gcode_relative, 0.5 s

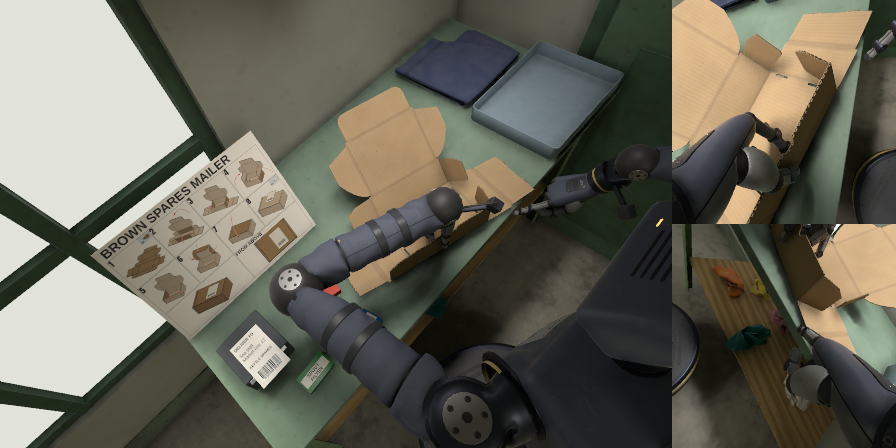R 348 -277 802, -6 -8 -99, 63 77 -10, 0, tips 26 84 87, 27 144 97, 5 40 64, -10 38 59, -21 38 54. L 417 9 843, -28 9 -96, -86 42 29, 36, tips 19 -33 125, 23 -52 124, 1 -116 127, -8 -30 104, -20 -39 94. Camera 69 321 1712, 51 -11 -86, -43 -89 -14

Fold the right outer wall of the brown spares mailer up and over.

T1 G91 G1 X10.1 Y0.9 Z-3.4 A0.0 B0.0 C-0.6 S0.0
T2 G91 G1 X10.2 Y0.8 Z29.7 A-0.5 B11.0 C0.1 S22.3
T2 M100 (thumb) -2.1 10.3 2.1
T2 M100 (index) 0.6 1.5 0.5
T2 M100 (middle) 0.2 -0.5 -1.1
